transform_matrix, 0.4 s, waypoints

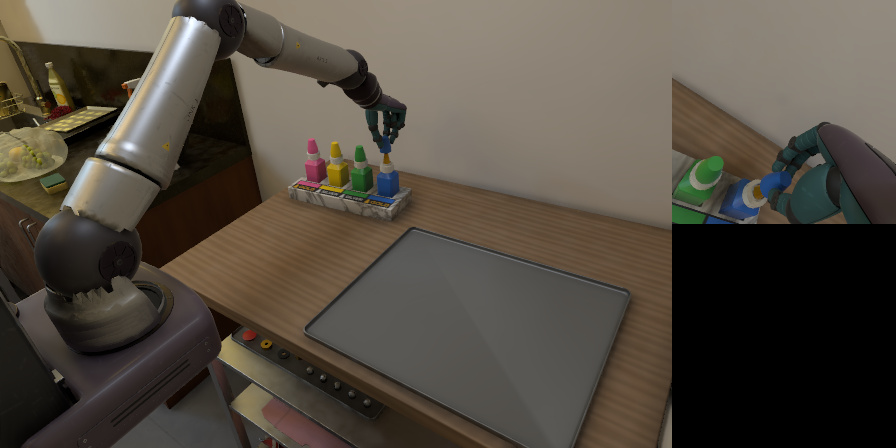R 784 57 181, 5 -1 -100, 100 -5 5, 16, tips 15 31 124, 24 62 125, 6 62 125, -10 43 56, -22 42 51. Base. Camera -98 -552 627, 63 57 -53, 62 -78 -11
matrix: 0.054 0.998 0.046 0.784 0.999 -0.054 -0.006 0.057 -0.003 0.046 -0.999 0.181; gripper: 0.016; thumb: 0.015 0.031 0.124; index: 0.024 0.062 0.125; middle: 0.006 0.062 0.125; ring: -0.010 0.043 0.056; little: -0.022 0.042 0.051
base: 0.000 0.000 0.000

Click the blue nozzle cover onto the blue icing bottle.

matrix: 0.052 0.998 0.047 0.784 0.999 -0.052 -0.006 0.055 -0.004 0.047 -0.999 0.181; gripper: 0.001; thumb: 0.016 0.044 0.120; index: 0.022 0.053 0.123; middle: 0.006 0.053 0.122; little: -0.021 0.041 0.051
base: 0.000 0.000 0.001
